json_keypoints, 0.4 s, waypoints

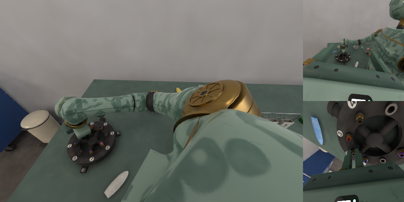R 519 -164 61, 38 3 -93, -88 31 -35, 10. L 314 240 408, 10 -99 -7, -99 -10 -12, 110. Base. Head -61 44. Camera 106 -72 530, 35 -63 -69, -87 -48 0
{"right": {"points": [473.7, -166.9, 172.6, 531.9, -168.2, 66.7, 505.4, -158.9, 56.2]}, "left": {"points": [301.7, 359.5, 416.4, 250.0, 234.2, 400.5, 378.5, 246.6, 415.6]}, "base": [0.0, 0.0, 0.000], "head": [-1.065, 0.768]}

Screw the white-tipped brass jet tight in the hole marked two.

{"right": {"points": [472.7, -167.4, 172.0, 522.4, -175.9, 62.3, 513.2, -150.4, 59.5]}, "left": {"points": [301.3, 359.7, 416.2, 249.6, 234.4, 400.5, 378.1, 246.8, 415.6]}}
